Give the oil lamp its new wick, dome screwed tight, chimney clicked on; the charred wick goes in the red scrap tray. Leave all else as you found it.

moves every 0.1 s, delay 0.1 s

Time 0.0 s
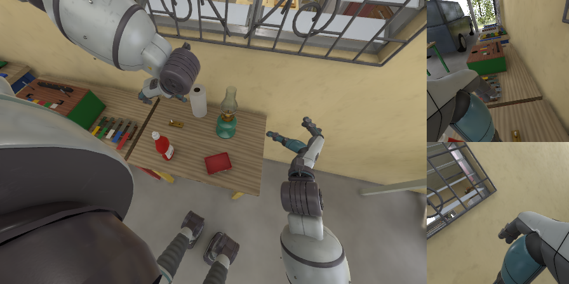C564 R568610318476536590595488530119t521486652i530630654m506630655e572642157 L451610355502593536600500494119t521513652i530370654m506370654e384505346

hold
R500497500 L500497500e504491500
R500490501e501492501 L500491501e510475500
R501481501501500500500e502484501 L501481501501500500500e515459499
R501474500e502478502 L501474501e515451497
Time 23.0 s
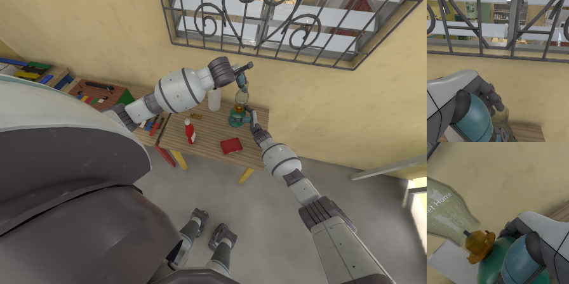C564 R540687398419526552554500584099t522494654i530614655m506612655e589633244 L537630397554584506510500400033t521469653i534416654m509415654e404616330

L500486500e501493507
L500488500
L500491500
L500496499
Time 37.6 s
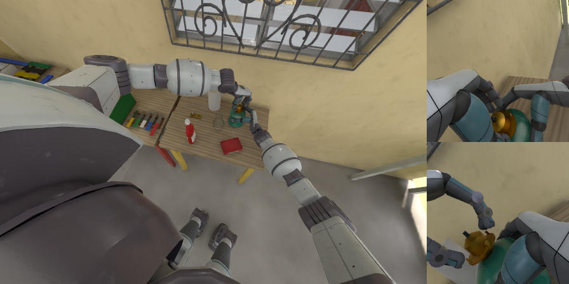C564 R540687398419526553554500584099t521491653i529612655m506610655e589633245 L538668397499600501413500451054t521479653i534405654m509405654e410581356

L500500501499528499500
L500500502499527499500
L500501501499528500500
L500500501499528500500
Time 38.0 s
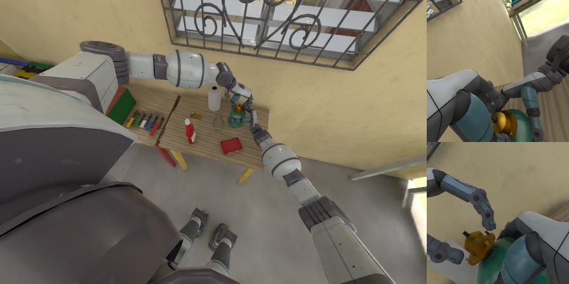C564 R540687398419526553554500584099t521491653i529612655m506610655e589633244 L538668397500600501401500488054t521479653i534405654m509405654e412575359

L501499501499528500500
L502500500499531500500e520519499
L502500500499537500500e529532495
L502501499499542501500e538532496
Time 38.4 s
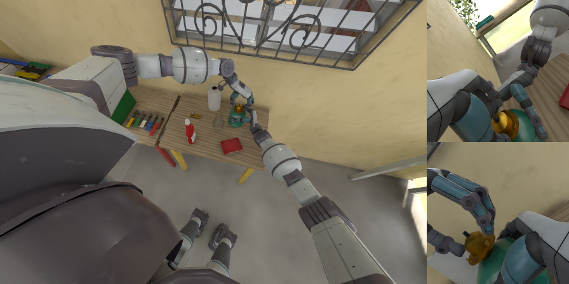C564 R540687398419526553554500584099t521491653i529612655m506610655e589633244 L538668397501600501403501525053t521479653i534405654m509405654e417579359

L501500500500542501500
L501501500500540501500
L501500500499527501500
L501500499499512502500
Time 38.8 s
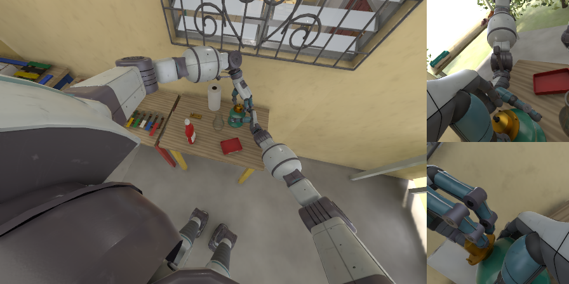C564 R540687398419526553554500584099t522491653i530612655m506610655e589633244 L538668397502600500434501575053t521479653i534405654m509405654e435587359

hold
Rt500534504m501485498 L499499500500500501500
hold
hold
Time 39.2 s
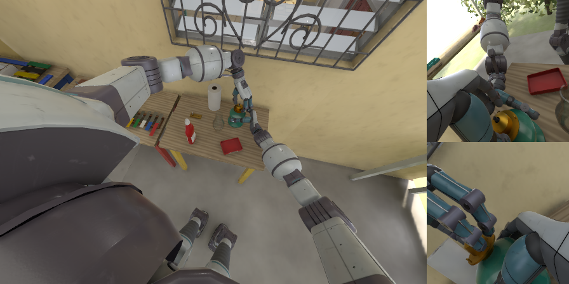C564 R540687398419526553554500584099t521491653i530612655m506610655e589633244 L538667397501600500435501576053t521479653i534405654m509405654e436587360

Lt500498500i500502500m500502500
Lt500494500i500505500m500505500
Lt500491500i500509500m500509500
Lt500489500i500510500m500510500
Lt500490500i500511500m500511500
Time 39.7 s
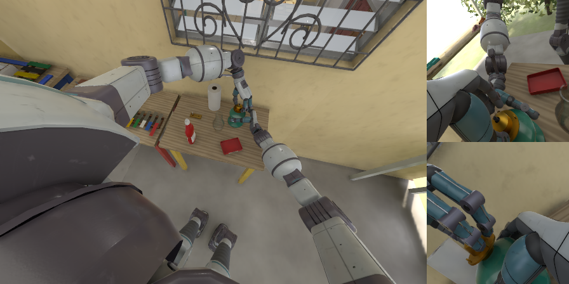C564 R540687398419526552554500584100t521491653i530612655m506610655e589633244 L538667397500600500435500576043t521474653i534410654m509410654e436587359

L501500499t500501500m500506501
Lt501498499i499498500m500498500
Lt501491497i499498499m500499498
Lt502483496i499502498m499502497
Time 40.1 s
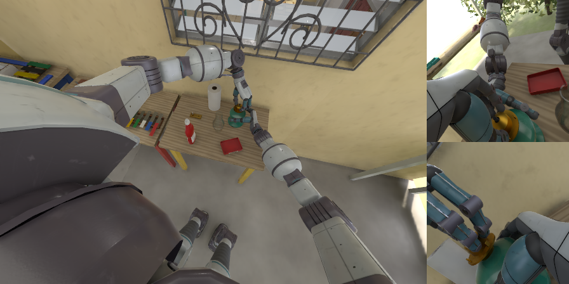C564 R540687398419526552554500584100t521491653i530612655m506610655e589633244 L538667397500600500435500576033t521473653i534419654m509419655e436587359

Lt502483496m499504498
Lt502483497i499506499m500506499
Lm500505499
L501500499500495500500m500505499
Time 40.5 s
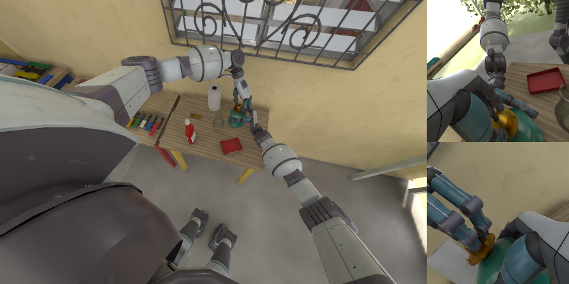C564 R540687398419527552554500584100t521491653i530612655m506610655e590633244 L538668397500600500435500576030t521470653i533418653m509419653e436587359

L501500499500480500500t502483496e478499497
L501500499500466500500
L500500499500458499500
L500500499500456498500t504483496e457496492
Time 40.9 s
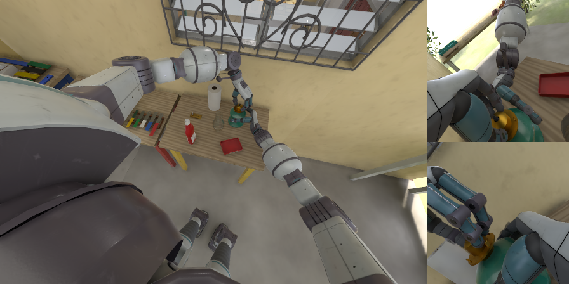C564 R540687398419526552554500584100t521491653i530612655m506610655e590633244 L538668397499600500415499553030t519469653i533419654m509420653e429587359

L500500499500458498500
L501500499500462499500
L501501498500464499500e476506490
L501501498500465499500e481522483
